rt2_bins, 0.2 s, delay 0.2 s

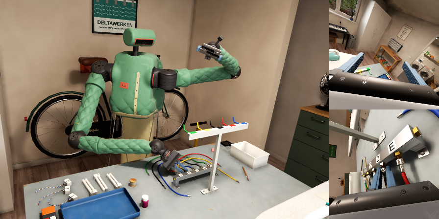R 549 455 43, 13 84 -52, 44 -52 -73, 12. L 447 502 686, 99 -11 -7, -9 -95 29, 110. Camera 1736 471 784, -94 -13 -31, -16 98 8

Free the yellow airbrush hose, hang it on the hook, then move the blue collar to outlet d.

0 127 128 128 83 91 132 238 128 128 128 128 128 128 0
